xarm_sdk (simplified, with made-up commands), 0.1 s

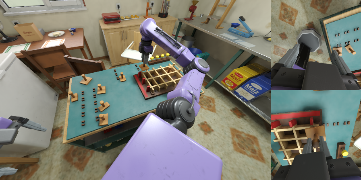R 396 -559 174, 1 0 -100, 90 -45 1, 22. L 370 110 251, 0 0 -100, 48 -88 0, 94. Base. Head -52 52. Camera 96 -60 561, 38 -49 -78, -79 -61 0
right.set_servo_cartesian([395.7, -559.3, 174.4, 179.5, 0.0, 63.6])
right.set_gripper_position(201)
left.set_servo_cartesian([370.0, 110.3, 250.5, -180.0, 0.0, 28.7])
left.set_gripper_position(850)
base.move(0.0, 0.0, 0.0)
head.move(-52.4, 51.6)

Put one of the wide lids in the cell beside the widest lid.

right.set_servo_cartesian([334.2, -603.3, 161.7, 180.2, 0.2, 60.6])
right.set_gripper_position(0)
left.set_servo_cartesian([370.0, 110.4, 250.5, -180.0, 0.0, 28.7])
